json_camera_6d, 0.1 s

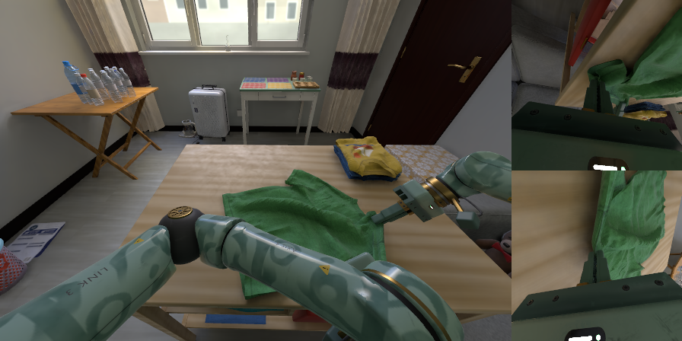R 328 132 454, -64 60 48, -77 -50 -41, 3. L 228 227 326, 47 42 78, -34 -72 60, 3. Base. Head 0 39. Camera 425, 0 -78 -63
{"right": {"position": [0.328, 0.132, 0.454], "rotation": [0.008, 0.626, -0.780, -0.768, -0.495, -0.405], "gripper": 0.003}, "left": {"position": [0.228, 0.227, 0.326], "rotation": [-0.816, 0.544, 0.194, -0.341, -0.725, 0.599], "gripper": 0.003}, "base": [0.000, 0.000, 0.000], "head": [-0.001, 0.680]}

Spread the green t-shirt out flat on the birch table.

{"right": {"position": [0.329, 0.134, 0.457], "rotation": [0.008, 0.625, -0.780, -0.763, -0.501, -0.409], "gripper": 0.003}, "left": {"position": [0.231, 0.236, 0.328], "rotation": [-0.792, 0.574, 0.210, -0.371, -0.724, 0.581], "gripper": 0.003}, "base": [0.000, 0.000, 0.000], "head": [-0.001, 0.679]}
